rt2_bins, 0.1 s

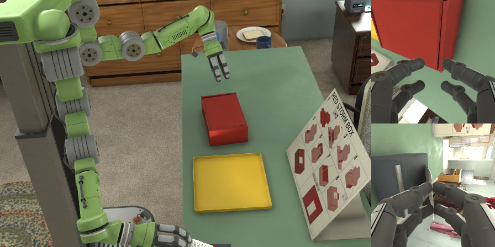R 427 -651 131, 94 -5 -34, 34 -2 94, 0, tips 18 -8 146, 18 6 147, -18 7 146, -18 -6 146. L 586 196 145, 25 -50 -83, -8 84 -53, 24, tips 19 20 147, 18 -20 147, -18 -20 147, -18 20 146. Base. Camera 494 -1508 1172, -4 81 -59, 100 -1 -8

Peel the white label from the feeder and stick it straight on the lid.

0 133 128 137 128 128 128 255 128 128 128 128 128 128 128 128 128 128 128 128 128 128 128 128 128 128 208 128 128 128 128 128 128 128 128 128 128 128 128 128 128 128
